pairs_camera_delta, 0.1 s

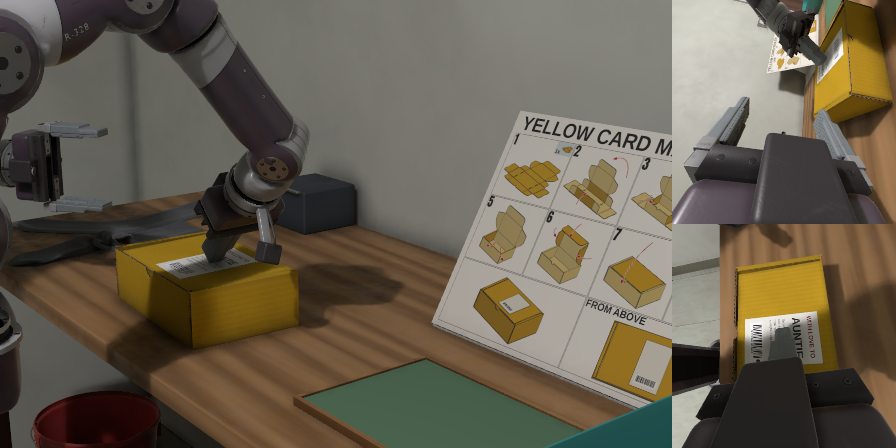R -160 33 1358, -42 54 73, 79 -17 59, 0. L -333 -76 1451, 95 8 -30, 0 97 26, 94. Base. Camera 475, -1 -97 -26

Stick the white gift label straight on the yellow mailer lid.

R: position x=-1 y=+3 z=+0 rotation rx=-0.1 ry=+0.0 rz=+0.0 grip=+1 | L: position x=-1 y=+0 z=+0 | base forward=+0 left=+0 turn_left=+0.0
